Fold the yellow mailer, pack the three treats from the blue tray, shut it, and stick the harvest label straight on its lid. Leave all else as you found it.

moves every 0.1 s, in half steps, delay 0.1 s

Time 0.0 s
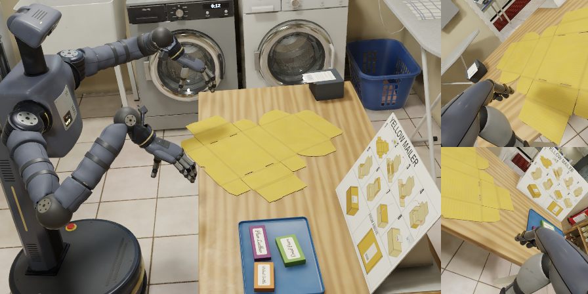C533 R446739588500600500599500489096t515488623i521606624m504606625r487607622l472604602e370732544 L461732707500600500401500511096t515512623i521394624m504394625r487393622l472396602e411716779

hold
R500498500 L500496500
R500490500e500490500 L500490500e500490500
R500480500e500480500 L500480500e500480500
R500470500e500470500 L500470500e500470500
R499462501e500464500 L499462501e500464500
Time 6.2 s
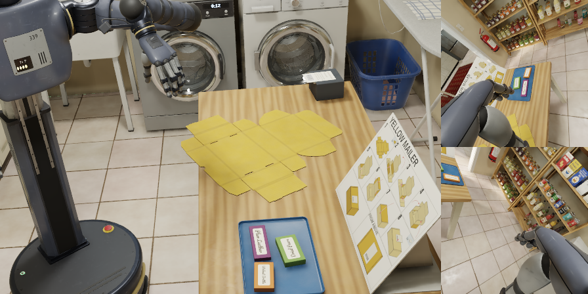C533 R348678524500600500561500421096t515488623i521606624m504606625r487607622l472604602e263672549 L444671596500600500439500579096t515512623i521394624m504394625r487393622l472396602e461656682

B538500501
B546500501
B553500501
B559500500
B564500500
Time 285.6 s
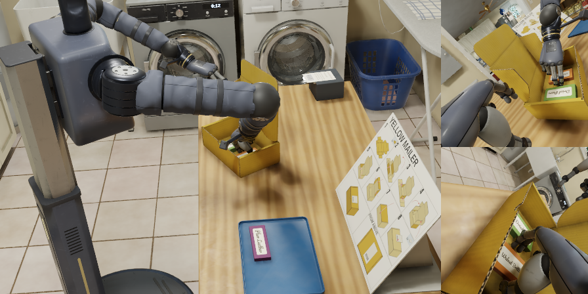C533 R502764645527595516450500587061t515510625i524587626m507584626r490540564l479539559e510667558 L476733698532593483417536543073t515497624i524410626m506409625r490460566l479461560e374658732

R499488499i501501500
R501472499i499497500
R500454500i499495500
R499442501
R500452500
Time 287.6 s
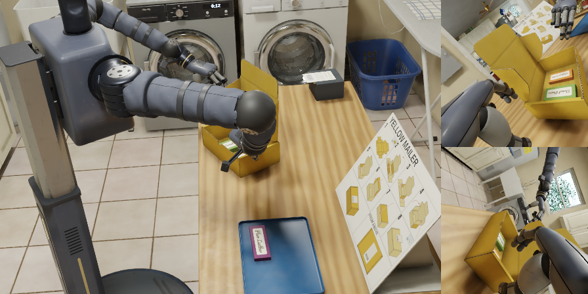C533 R501739613528580553443469576066t515506625i524587625m507587626r490540565l479539560e502651514 L476733699532593482417536543073t515497624i524410626m506409625r490460566l479461560e374659732

R505508397508476488500
R505510403502474487500
R506510420496476490500
R508506440493478493500
R507506448493480493500
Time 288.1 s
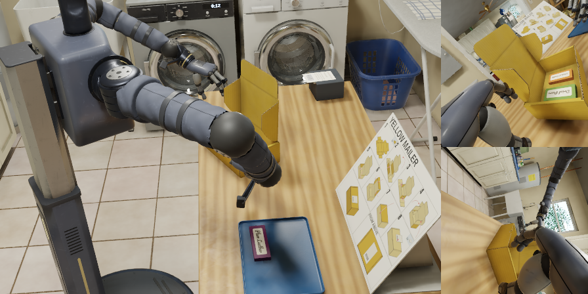C533 R502741587523573564426470560066t515506625i524587625m507587626r490540565l479539560e490652497 L476733698532593483417536543073t515497624i524410626m506409625r490460566l479461560e374659732

R507506451492482491500
R506504452491480492500
R504502451489480494500
R504502451486480493500e483504483 Le501500499
R506502452486478493500e482504486
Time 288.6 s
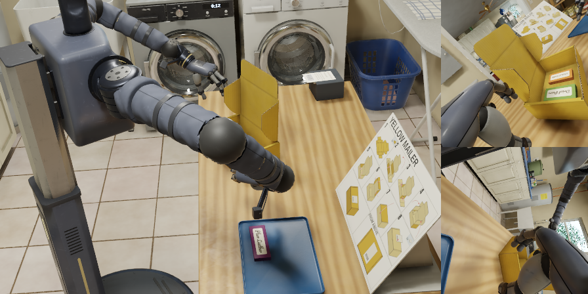C533 R503742573517576563414480547066t515506625i524587625m507587626r490540565l479539560e485651491 L476733698532593483417536543073t515497624i524410626m506409625r490460566l479461560e374659732

R506502452485478495500e488504492
R504502454485476495500e492502494
R504502454482476495500e492502497
R504500454480478496500e495502497
R504502456480478496500e497500500
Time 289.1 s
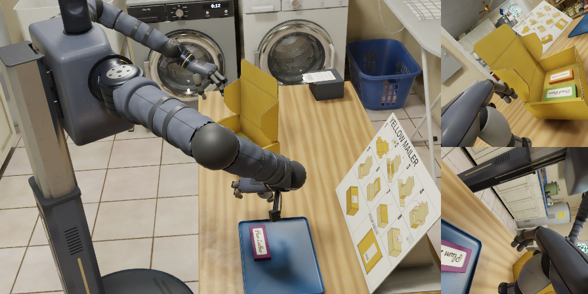C533 R503742561509583556406490531066t515506625i524587625m507587626r490540565l479539560e481652488 L476733698532593483417536543073t515497624i524410626m506409625r490460566l479461560e374659732

R504502459478476496500e500502503
R502500460476476497500
R502500460476478497500
R504500465478478496500
R503500470479480497500
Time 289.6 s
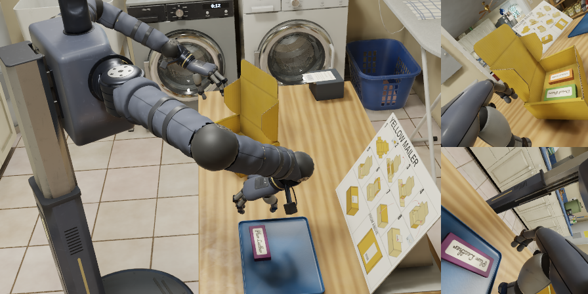C533 R504743547502593537400498509066t515506625i524587625m507587626r490540565l479539560e481653489 L476733698532593483417536543073t515497624i524410626m506409625r490460566l479461560e374659732

R502502472479480500500
R502502475480482499500e508502509
R501500486487490498500e504504504
Re501502501
hold
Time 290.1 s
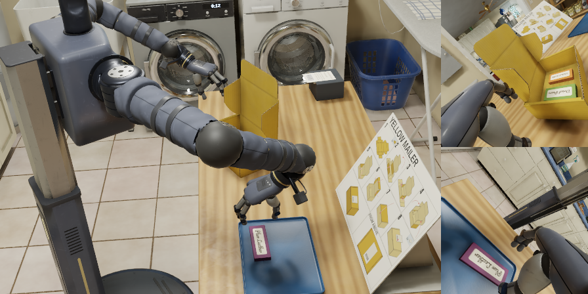C533 R505744540499598522400500494066t515506625i524587625m507587626r490540565l479539560e484653490 L476733699532593483417536543073t515497624i524410626m506409625r490460566l479461560e374659732

R500500500
R500504500i500499500m500499500
R503526500t500501500
R506550500
R507564499499500501500e524524527
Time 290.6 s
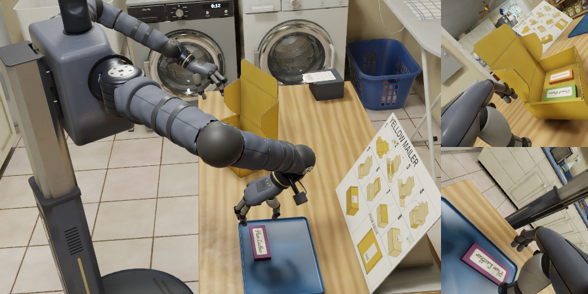C533 R505746540499598521400500493065t515506625i524587625m507586626r490540565l479539560e485653491 L476733698532593483417536543073t515497624i524410626m506409625r490460566l479461560e374659732

R506566500
R501560501
R500546500501500499500
R499530499
R500518500
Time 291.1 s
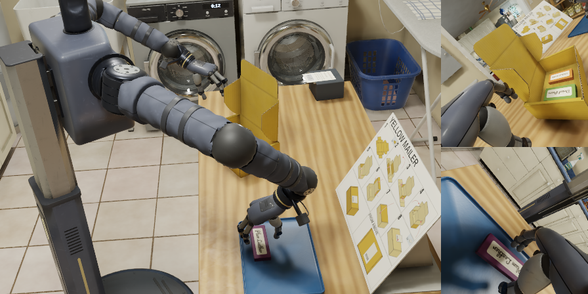C533 R506762540498598520400499493064t515507625i524586625m507586626r490540565l479539560e491659499 L476733698532593483417536543073t515497624i524410626m506409625r490460566l479461560e374658732

R500508500
R500502500
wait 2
Rt500504500i500495500m500495499
hold
Rt500504500i500495500m500495500
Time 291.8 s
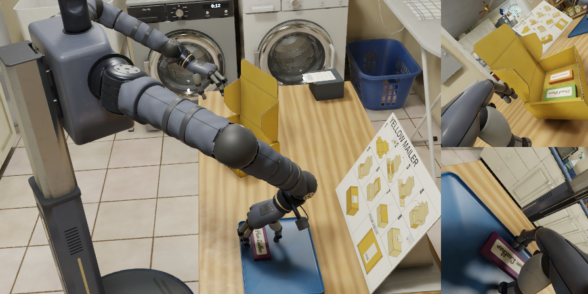C533 R506764540498598521400499493063t515508625i524586625m507585626r490540565l479539560e492660500 L476733698532593483417536543073t515497624i524410626m506409625r490460566l479461560e374658732

Rt500504500i500495500m500495500
Rt500504500i500495500m500495500
Rt500504500i500495500m500495500
Rt500504500i500495500m500495500
Rt500504500i500495500m500495500
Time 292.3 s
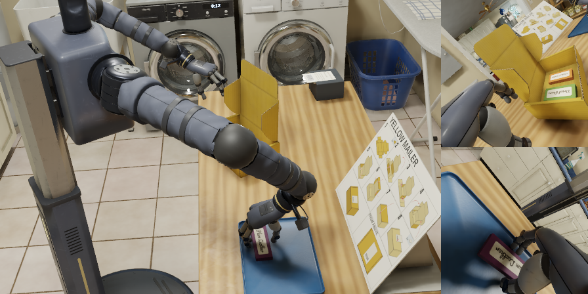C533 R506764540498598521400499493050t515514625i524582625m507577625r490540565l479539560e492660500 L476733698532593483417536543073t515497624i524410626m506409625r490460566l479461560e374658732

Rt500504500i500495500m500495500
Rt500499500i500495500m499500500
Ri500495500m500501500
Ri500495500
Ri500495500
Ri500495500
Ri500495500
Ri500495500
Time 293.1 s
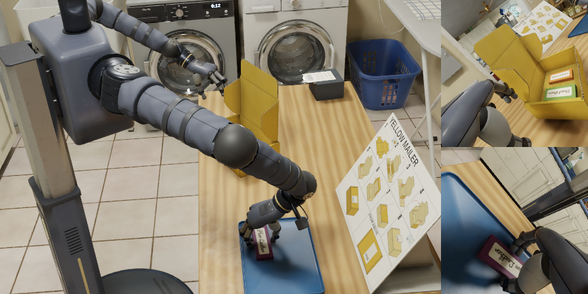C533 R506764540498598521400499493046t515515625i524576625m507575626r490540565l479539560e492660500 L476733698532593483417536543073t515497624i524410626m506409625r490460566l479461560e374658732

Ri500495500
Ri500494500
hold
Rt500506499i500497499m500497499
Rt500513498i500495498m500494498r500501498l500500498
Rt501519497i499492498m499492498r500500497l501500497
Ri499490498m499492498r500500497
Ri499489498m499491498r500500497l501501497
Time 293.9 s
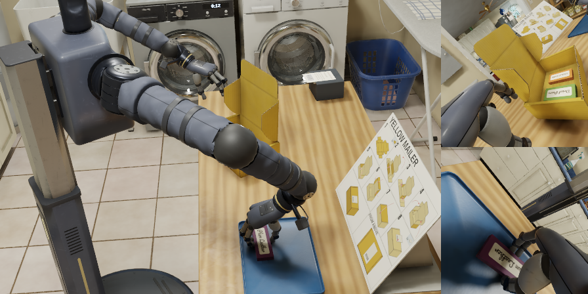C533 R506764540498598521400499493041t515518624i524573625m507573625r490540564l479539558e492660500 L476733698532593483417536543073t515497624i524410626m506409625r490460566l479461560e374658732

Rm500491498r500500497
Rr500500497l500500498
Rt501517497r500500497l500500498
hold
Rr500501498l500501498
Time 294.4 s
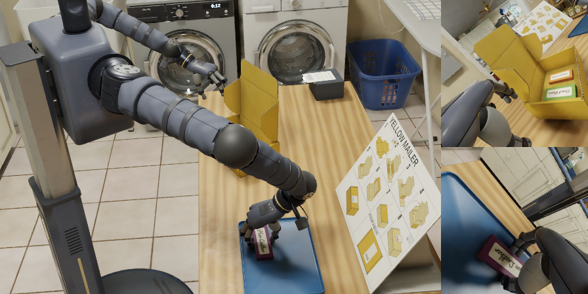C533 R506764540498598521400499493040t515518624i523573625m506573625r490540560l479540555e492660500 L476733698532593483417536543073t515497624i524410626m506409625r490460566l479461560e374658732

R501500499
hold
Rt501514498i499492499m500493498r499501499l500501498
R501494499t501513498m500494498
R500482500t500512498i500493499
R500466500r500501499
R500450500m500495499
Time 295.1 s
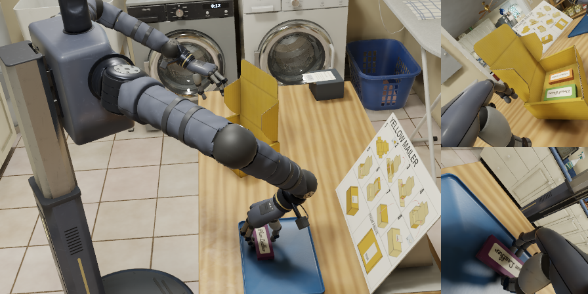C533 R506762540498598520400500493040t515517624i524572625m507573625r490542557l478542551e491660499 L476733698532593483417536543073t515497624i524410626m506409625r490460566l479461560e374658732

R500456500t501513498i499493499m500494499r500501499
R499478501t501515497i499492498m499493498
Rt502517497i499491498
Rt502518497m499492497
hold
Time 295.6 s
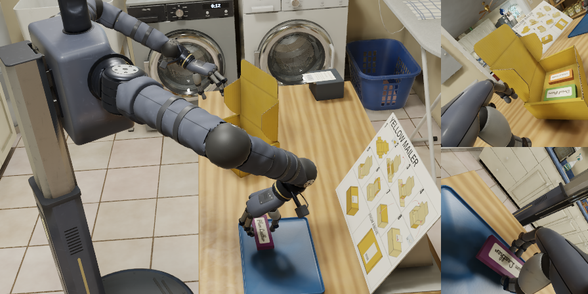C533 R506754540499598521400500493040t515517624i524572625m506572625r490543556l478542551e488657495 L476733698532593483417536543073t515497624i524410626m506409625r490460566l479461560e374658732

hold
R495492531500508500500
R492484566500516500500
R489480590500522500500
R488478598500526500500e523492523
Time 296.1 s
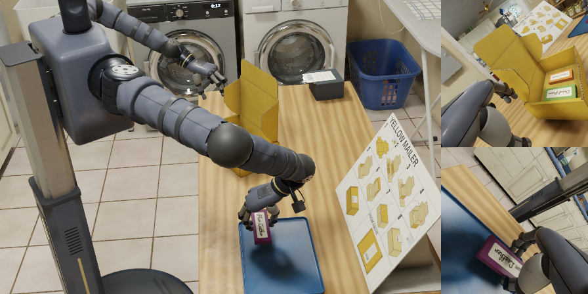C533 R505753547500598521400500499040t515517624i524572625m506572625r490543556l478542551e489657496 L476733698532593483417536543073t515497624i524410626m506409625r490460566l479461560e374658732

R487476603500528500500
R487474603500528500500
R485476604501526501500
R487476603503526500500
R487478603501528499500
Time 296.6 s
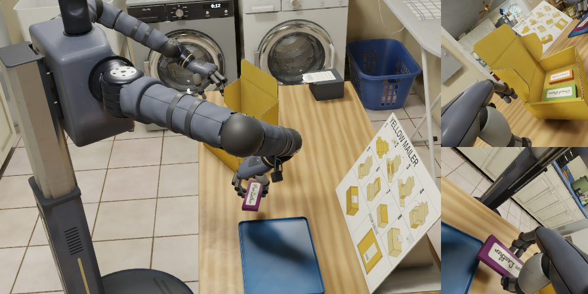C533 R502747574504598519403500524040t515517624i524572625m506572625r490543556l478542551e496656505 L476733698532593483417536543073t515497624i524410626m506409625r490460566l479461560e374659732

R485478604501528499500
R485480604501528499500
R486482605500528500500
R486490605501526501500
R486496605503526500500e529494578
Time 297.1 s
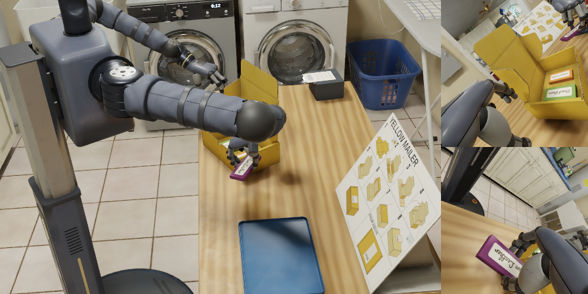C533 R498741603510598517412500548040t515517624i524572625m506572625r490543556l478542551e504656518 L476733698532593483417536543073t515497624i524410626m506409625r490460566l479461560e374659732

R486498605501528499500
R488498607501528499500
R488500607501528499500
R488500607501528499500
R488500607501528499500
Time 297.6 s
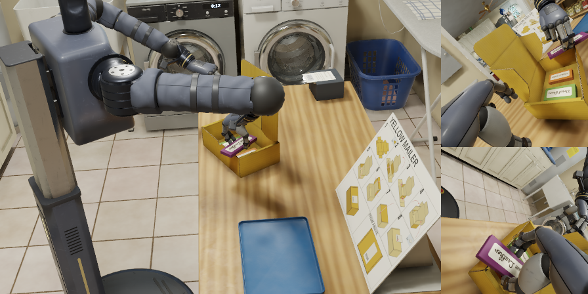C533 R494741632513598514428500569040t515517624i524572625m506572625r490543556l478542551e511653543 L476733698532593483417536543073t515497624i524410626m506409625r490460566l479461560e374658732

R488500604501528499500
R489498593501524499500
R491498580500520497500
R495500563500518497500
R496498546501514499500
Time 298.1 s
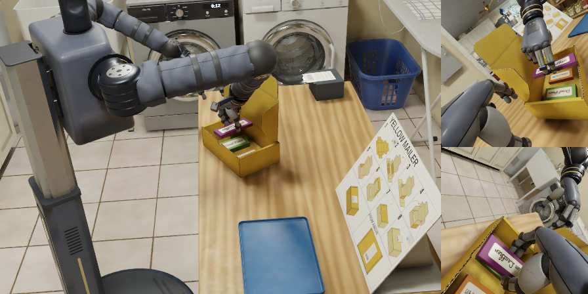C533 R491741658517598511446500584040t515517624i524572625m506572625r490543556l478542551e508643573 L476733699532593483417536543073t515497624i524410626m506409625r490460566l479461560e374658732

R497498524
hold
R501500499
hold
R500504500
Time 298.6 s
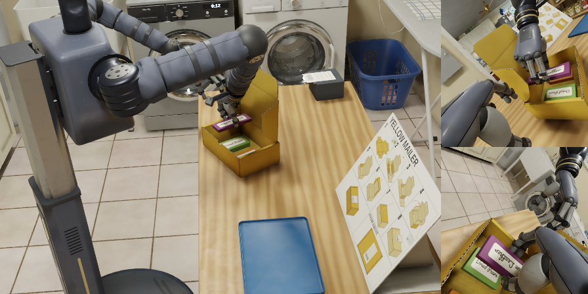C533 R490741664518598510451500587040t515517624i524572625m506572625r490543556l478542551e505639582 L476733699532593483417536543073t515497624i524410626m506409625r490460566l479461560e374658732

R501522501
R501542501
R501558499
R501564499
R501558499
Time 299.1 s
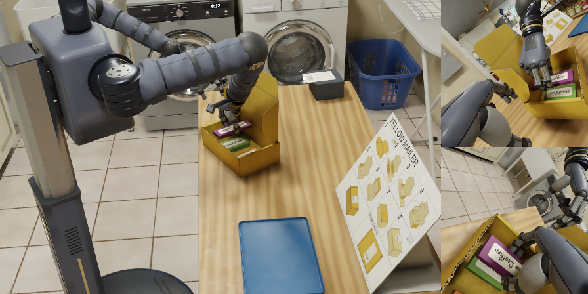C533 R491749664518598510451500587040t515517624i524572625m506572625r490543556l478542551e505646584 L476733699532593483417536543073t515497624i524410626m506409625r490460566l479461560e374658732

R500546500
R500530500
R500518500
R500506500
hold
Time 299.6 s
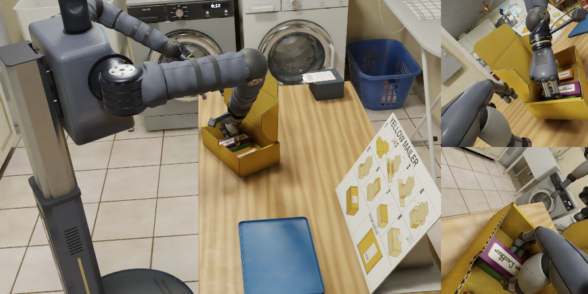C533 R491760664518598510451500587040t515517624i524572625m506572625r490543556l478542551e504656585 L476733698532593483417536543073t515497624i524410626m506409625r490460566l479461560e374658732

hold
Rt500514498i499494499m500495499
Rt500505500i500498500m500498500
Rt500499500i500501500m500501500
Rt500498500i500502500m500502500
Rt501497500i500504500m500503500
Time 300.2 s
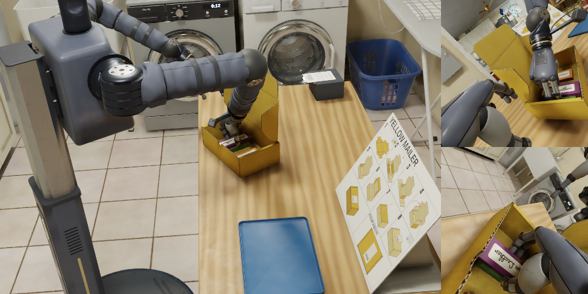C533 R491760664518598511451499587043t515515625i524572625m506573625r490543556l478542551e505656585 L476733698532593483417536543073t515497624i524410626m506409625r490460566l479461560e374658732

Rt501497500i500505500m500504500
Rt500496500i500510501m500507500r500500503l500499504
Rt500499500i500511501r500499504l500499503
Ri500509501r500498507l501498505
Ri500501500r500499504l500500503
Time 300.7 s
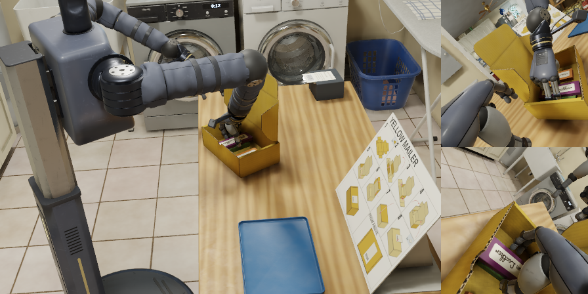C533 R491760664518598510451500587055t515511625i524582626m506581625r490542559l478541554e504656585 L476733698532593483417536543073t515497624i524410626m506409625r490460566l479461560e374658732

Rr500500504l500501503
Ri500498500r500500502l500500502
Rr500500502l500500502
R500496500t500501500r500500502
R500490500r500500502l501500501
R500478500r500499501
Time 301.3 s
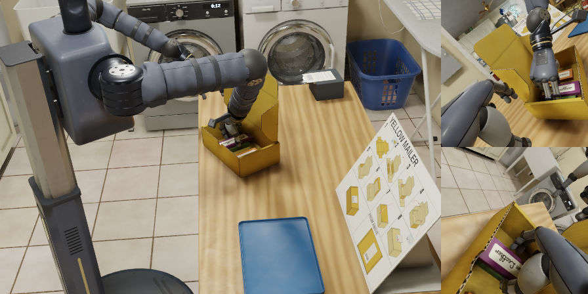C533 R491760664518598510451500587055t515512625i523582626m506581625r490541565l478540558e504656585 L476733699532593483417536543073t515497624i524410626m506409625r490460566l479461560e374658732

R500464500
R500450500l500499501
R499444499
R500462500
hold
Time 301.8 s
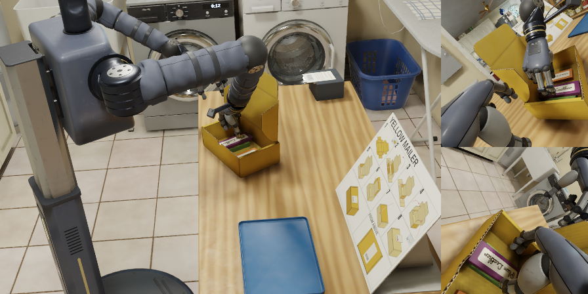C533 R491750664518598510451500587054t515512625i523581626m506581625r490540566l479539559e505645585 L476733699532593483417536543073t515497624i524410626m506409625r490460566l479461560e374658732

hold
R500500500
R500496500t500504500i500496500m500496500 L501498499t500496500i500502500m500504500
R500482500t500512500i500488500m500488500 L503486497495492497500t500489500i500510500m500512500
R499470496i500488500 L506474495489484496500t500489500m500512500
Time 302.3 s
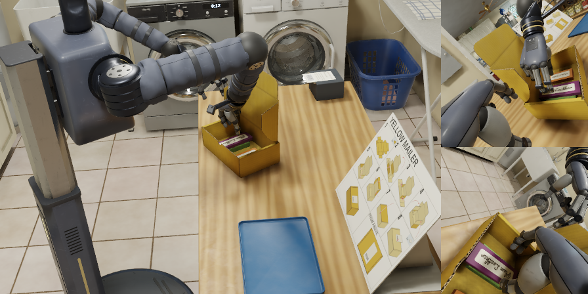C533 R491748664518598510451500587052t516513625i523581626m506580625r490540566l478539560e505644584 L476733698532593483417536543072t515496625i524410626m506410625r490460566l479461560e374658732

R497476479t499511500i500487500m500488500 L509462492486478496500t500489500i500510500m500512500
R497490457503502500500t500510500i500494500m500495500 L513452491486476493500t500490500i500510500m500505500
R497496436504502502500t500504500i500494500m500495500 L516444488485474492500t500498500i500506500m500505500
R498494422505502503500t500504499m500496500 L519440486486474493500t500498500i500505500
R499494408504502504500t500507498i500494499m500496499l500500499e524492415 L521436484486474496500t500498499i499503499
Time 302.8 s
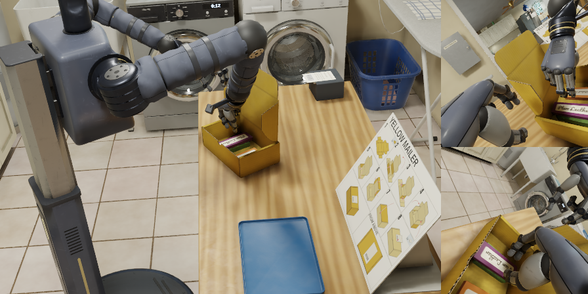C533 R490743656518598512452498588021t515529625i524565626m506566625r490540566l478539560e505635581 L480722696540589478413544521041t515481625i524426626m506425625r490460566l479461560e371656732

R505496397504502504500t500502500i500499500m500498500l501500500e530514383 L521434484486476496500t501489498i499507498m500505498r500500498l500500498
R519496395502502506500t500506499i500496499m500497499r500500499l501500499 L522434483487476498500t500498500i500501500m500502500r501500500l501500500
R534496400499502508500t500498501i500501500m500500501r500500501l500500501 L522434483492478499500i500498500m501499500r500500501
R545498406498502510500 L522434486493480501500r500500501l500500501
R557502410495502510500 L522436486494482502500i500498500
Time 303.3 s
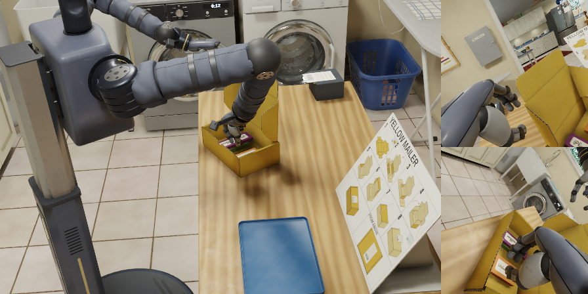C533 R494742630513598514454493589011t515535624i524560625m506561625r490540566l479539559e510638549 L486704692548585478412548495034t515477624i524429625m506429625r491460566l479461559e374644732

R570502419494504508500i500501500 L522438483497484505500
R580504437494504511500r500500499 L525442480500486506500e535450488
R591508476492504512500 L533456474502490509500e546460486
R600512516491504514500 L537472467502492511500
R601512542491504514500 L542488463503492516500
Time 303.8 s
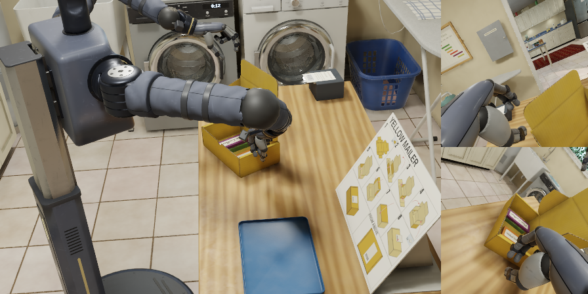C533 R513743611504599509457493590015t515532625i524562625m506562626r490540566l478539560e506653524 L492689687546587483412543481037t515479624i523427625m507427625r490460566l478461560e383630729

R599512549491504511500 L545498460504492520500e581454465
R594510545492504509500 L542502457506492522500e583460458
R587510541492504509500 L538504456506492522500e580454448
R566512548494504508500 L535504458507492520500e574456442
R542514562493504507500 L535504464506490519500e567474449
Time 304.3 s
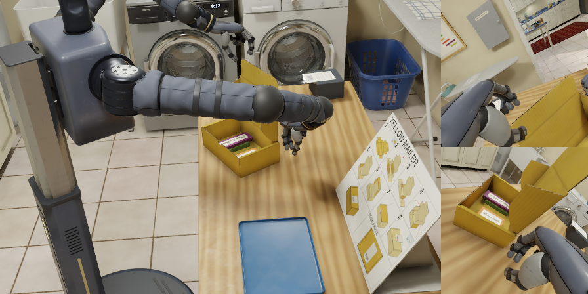C533 R539746623492600502461495592015t515532625i524562625m506562626r490540566l478539560e510663548 L503688676531595490407528476037t515479624i523427625m507427625r490460566l478461560e405618719

R523516571493504507500 L535504467506490519500e561490457
R494518580491506505500 L536506465506488522500e564492449
R466522586491506505500 L536504463504484523500e568488438
R454522575494504505500 L535504461503484521500
R451520557496502504500 L529504466502484520500e551508452
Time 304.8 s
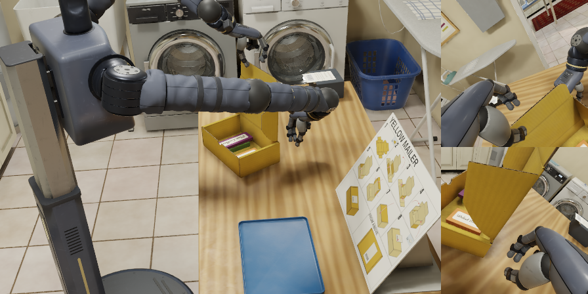C533 R540750643484599495465499594015t515532625i524562625m506562626r490540566l478539560e504673578 L513690667512599497406510466037t515479624i523427625m507427625r490460566l478461560e423613704

R458516537496502504500 L523504477502484517500e542524469
R464512526 L516502485501488513500
R479508513500500503500 L507500493499492508500
R491502502
hold
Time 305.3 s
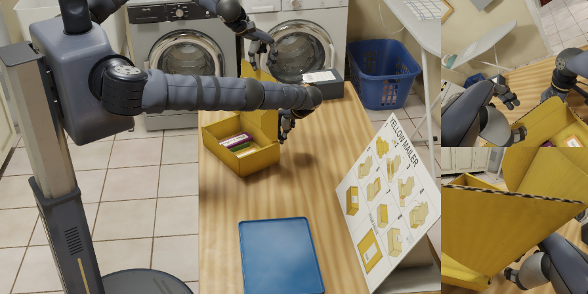C533 R530754652480598493466500594015t515532625i524562625m506562626r490540566l478539560e501675584 L518691661497600498411497455037t515479624i523427625m507427625r490460566l478461560e433616695

R500498500
L500500500
hold
hold
hold
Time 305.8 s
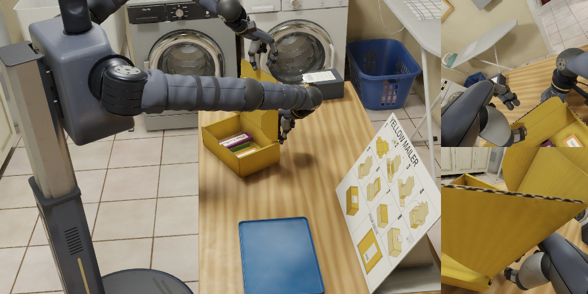C533 R530754652480598493466500594015t515532625i524562625m506562626r490540566l478539560e501675584 L518690661497600498411497455037t515479624i523427625m507427625r490460566l478461560e433616695

L497500500
L494498500
L494496500
hold
hold
hold
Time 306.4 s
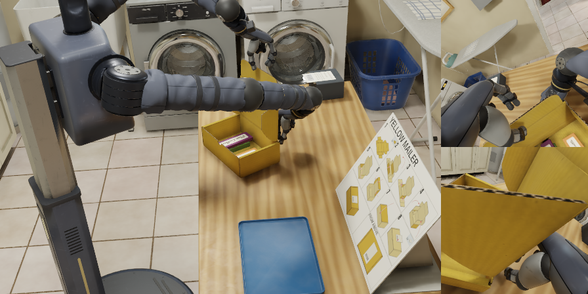C533 R530754652480598493466500594015t515532625i524562625m506562626r490540566l478539560e501675584 L517690661497600498411497455037t515479624i523427625m507427625r490460566l478461560e433616696

R492500494 L501516499t500495500i500505500m500505500e505518506
R485500489499502499500 L503530500500502500500e509536513
R487500488 L503532500t500495500i500505500e509532510
R491498492 L501524499t500496500i500505500m500505500e505518503
R492498497 L499514499t500496500i500505500
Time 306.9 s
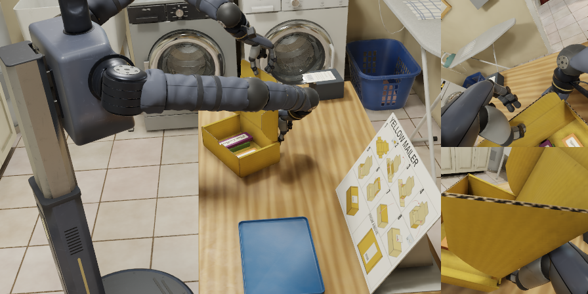C533 R527754650481598492467501594015t515532625i524562625m506562626r490540566l478539560e504672578 L517695661497600498411497455027t515474624i524433625m507432625r490460566l478461560e434621697

R496500498 L497508500t500496500i500505500m500505500
L500504500t500496500i500505500m500505500
L500504500t500496500i500505500m500505500
Lt500496500i500505500m500505500
Lt500495500i500505500m500505500
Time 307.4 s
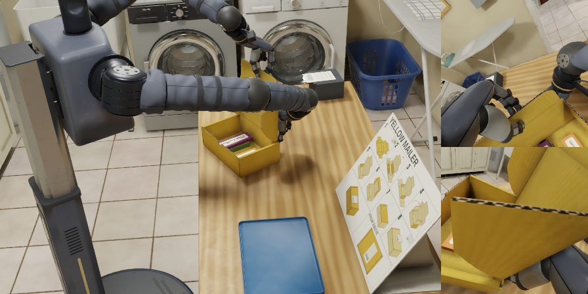C533 R527754650481598492467501594015t515532625i524562625m506562626r490540566l478539560e505672577 L517698661497600498411497455013t515468624i524441625m507440625r490460566l478461560e434623697

Lt500495500i500505500m500505500
L499500499501500499500t499495500i500505500m500505500
L496500498505500493500t499495500i500505500m500505500
L493500495507500486500t500498500i500501500m500502500
L492500497508500482500t502486495i498507497m499505497r500500499l501500499e495504510
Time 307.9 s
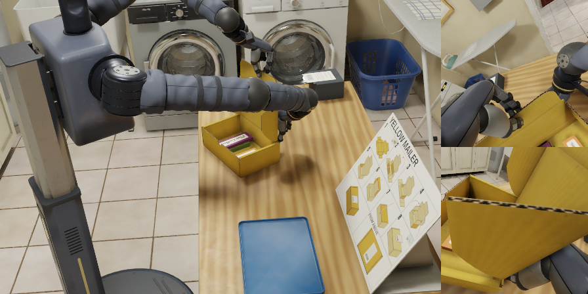C533 R527755650481598492467501594015t515532625i524562625m506562626r490540566l478539560e505672577 L517697661501600501410501455001t515462625i524447626m507447626r490460566l478461560e434622697

L490502495510500481500t504473487i496513493m498511493r500500497l501500497e496520517
L486502493511500477500t505464480i495519491m498516490e496512511
L481502490515500471500t505467481i496519490r500500497l501500497
L475504487518500468500t505467482i496520490m499517490r500500497l501499497e504512502
R499498499 L474506486516500467500r500500497e508534506
